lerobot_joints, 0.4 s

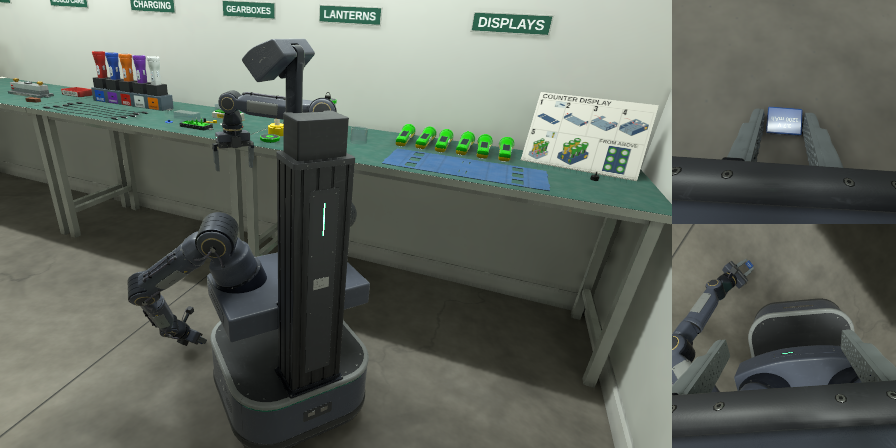R joints -37 31 19 74 -21 94 56, 373 55 784, 0 0 -100, 0 -100 0, 110. L joints 62 113 26 52 2 20 -133, 424 228 18, 36 -54 -76, -83 -55 0, 38. Torso joints 128. Base. Camera -1072 457 1266, 78 -45 -43, -48 -88 5
{"right_j1.pos": -36.7, "right_j2.pos": 30.6, "right_j3.pos": 18.9, "right_j4.pos": 73.8, "right_j5.pos": -21.0, "right_j6.pos": 93.8, "right_j7.pos": 56.2, "right_grip.pos": 100, "left_j1.pos": 61.8, "left_j2.pos": 112.9, "left_j3.pos": 25.9, "left_j4.pos": 51.7, "left_j5.pos": 2.4, "left_j6.pos": 20.3, "left_j7.pos": -133.5, "left_grip.pos": 34, "t1.pos": 127.9, "forward.pos": 0.0, "left.pos": 0.0, "turn_left.pos": 0.0}

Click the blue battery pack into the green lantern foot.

{"right_j1.pos": -36.6, "right_j2.pos": 30.7, "right_j3.pos": 18.9, "right_j4.pos": 73.8, "right_j5.pos": -21.0, "right_j6.pos": 93.8, "right_j7.pos": 56.2, "right_grip.pos": 100, "left_j1.pos": 61.8, "left_j2.pos": 113.0, "left_j3.pos": 25.9, "left_j4.pos": 51.7, "left_j5.pos": 2.3, "left_j6.pos": 20.0, "left_j7.pos": -133.5, "left_grip.pos": 25, "t1.pos": 127.8, "forward.pos": 0.0, "left.pos": 0.0, "turn_left.pos": 0.0}
